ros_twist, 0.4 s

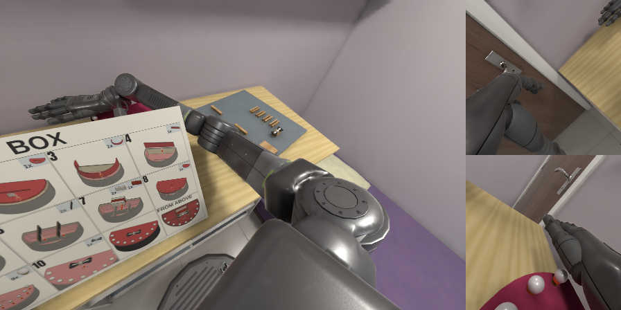R 732 -42 45, 22 41 -89, 43 77 46, 28, tips 55 104 75, 26 141 100, 4 153 102, -17 142 101, -40 123 85. L 658 378 281, -1 0 -100, -89 45 1, 96, tips 15 13 123, 23 -104 125, 6 -106 126, -10 -40 66, -21 -39 59. Base. Head -47 43. Camera 148 -59 454, 35 -54 -77, -72 -68 15

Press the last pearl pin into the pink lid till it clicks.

right_twist: {linear: {x: 0.003, y: -0.001, z: -0.039}, angular: {x: 0.01, y: -0.01, z: -0.02}}
right_gripper: {position: 0.029}
right_thumb: {thumb_x: 0.000, thumb_y: 0.000, thumb_z: 0.000}
right_index: {index_x: 0.000, index_y: 0.000, index_z: 0.000}
right_middle: {middle_x: 0.000, middle_y: 0.000, middle_z: 0.000}
right_ring: {ring_x: 0.000, ring_y: 0.000, ring_z: 0.000}
right_little: {little_x: 0.000, little_y: 0.000, little_z: 0.000}
left_twist: {linear: {x: -0.002, y: 0.000, z: 0.001}, angular: {x: 0.00, y: 0.00, z: 0.00}}
left_gripper: {position: 0.096}
left_thumb: {thumb_x: 0.000, thumb_y: 0.000, thumb_z: 0.000}
left_index: {index_x: 0.000, index_y: 0.000, index_z: 0.000}
left_middle: {middle_x: 0.000, middle_y: 0.000, middle_z: 0.000}
left_ring: {ring_x: 0.000, ring_y: 0.000, ring_z: 0.000}
left_little: {little_x: 0.000, little_y: 0.000, little_z: 0.000}
cmd_vel: {linear: {x: 0.000, y: 0.000}, angular: {z: 0.000}}
head: {pan: 0.00, tilt: 0.00}
